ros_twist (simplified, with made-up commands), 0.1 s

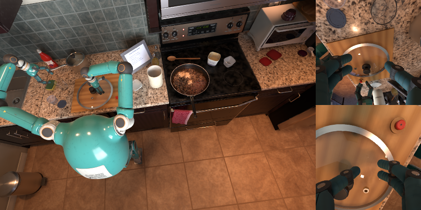R 410 -2 99, 1 -1 -100, -92 -40 0, 31, tips 0 -23 144, 12 24 145, -12 24 145. L 485 342 239, 4 -36 -93, 97 -21 13, 60, tips 0 39 146, 12 -38 147, -12 -38 147. Base. Camera -285 -485 1124, 44 3 -90, -9 -99 -8

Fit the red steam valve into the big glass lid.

right_twist: {linear: {x: -0.086, y: -0.192, z: -0.018}, angular: {x: 0.00, y: 0.04, z: 2.07}}
right_gripper: {position: 0.040}
right_thumb: {thumb_x: 0.000, thumb_y: 0.000, thumb_z: 0.000}
right_index: {index_x: 0.000, index_y: 0.000, index_z: 0.000}
right_middle: {middle_x: 0.000, middle_y: 0.000, middle_z: 0.000}
left_twist: {linear: {x: -0.029, y: 0.054, z: 0.071}, angular: {x: -0.09, y: 0.00, z: 0.19}}
left_gripper: {position: 0.060}
left_thumb: {thumb_x: 0.000, thumb_y: 0.000, thumb_z: 0.000}
left_index: {index_x: 0.000, index_y: 0.000, index_z: 0.000}
left_middle: {middle_x: 0.000, middle_y: 0.000, middle_z: 0.000}
cmd_vel: {linear: {x: 0.000, y: 0.000}, angular: {z: 0.00}}
